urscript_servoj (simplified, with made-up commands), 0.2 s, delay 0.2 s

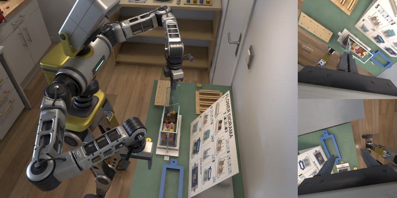R joints 79 70 -73 118 90 -98 129, 378 -300 233, 0 0 -100, -99 -14 0, 78. L joints 105 35 -96 106 -78 89 -78, 414 113 274, 0 0 -100, 53 -85 0, 4. Torso joints 467. Base. Camera 581 -750 1065, -23 67 -71, 95 30 -2
right: servoj([1.3859, 1.2153, -1.2799, 2.0512, 1.5653, -1.7090, 2.2577])
right: rq_move(75)
left: servoj([1.8250, 0.6131, -1.6761, 1.8494, -1.3615, 1.5554, -1.3594])
left: rq_move(246)
set_torso([0.467])
set_base([0.000, 0.000, 0.0000])

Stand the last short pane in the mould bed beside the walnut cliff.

right: servoj([1.3875, 1.2155, -1.2788, 2.0516, 1.5667, -1.7105, 2.2578])
left: servoj([1.8166, 0.6124, -1.6878, 1.8545, -1.3683, 1.5377, -1.3558])
left: rq_move(254)
